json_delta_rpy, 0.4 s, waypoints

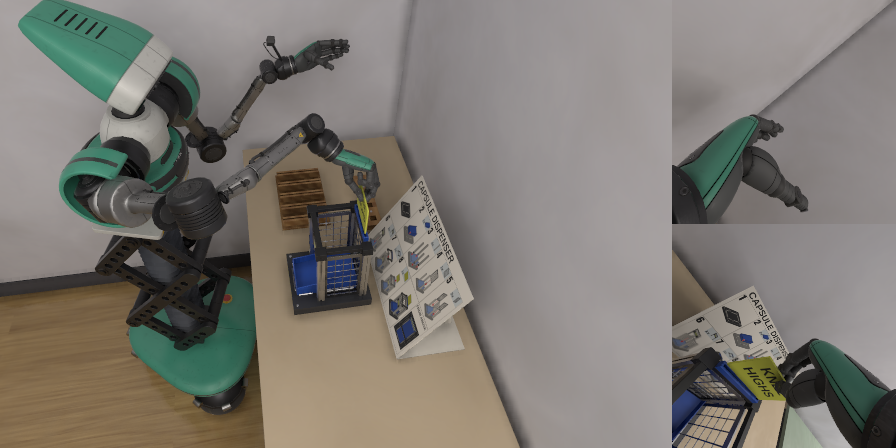R 610 -89 349, 23 -43 -87, 95 31 10, 0, tips 15 41 123, 23 53 125, 6 53 125, -10 43 56, -22 41 51. L 502 418 440, 94 -32 10, -30 -94 -17, 96, tips 15 12 123, 21 -106 124, 4 -106 125, -13 -107 122, -28 -104 102. Base. Camera 589 -945 1209, -3 66 -75, 100 8 3

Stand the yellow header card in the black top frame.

{"right": {"position": {"x": 0.6, "y": -1.8, "z": -1.1}, "rotation": {"roll": 0.0, "pitch": 0.0, "yaw": 1.2}, "thumb": {"thumb_x": 8.1, "thumb_y": 47.0, "thumb_z": -36.0}, "index": {"index_x": -6.2, "index_y": -26.9, "index_z": -16.1}, "middle": {"middle_x": -2.6, "middle_y": -27.9, "middle_z": -20.0}, "ring": {"ring_x": -0.2, "ring_y": -0.1, "ring_z": -0.1}, "little": {"little_x": 0.7, "little_y": -0.8, "little_z": 0.5}}, "left": {"position": {"x": -0.1, "y": -0.1, "z": 0.1}}, "base": {"forward": -0.1, "left": 0.1, "turn_left": 0.0}}
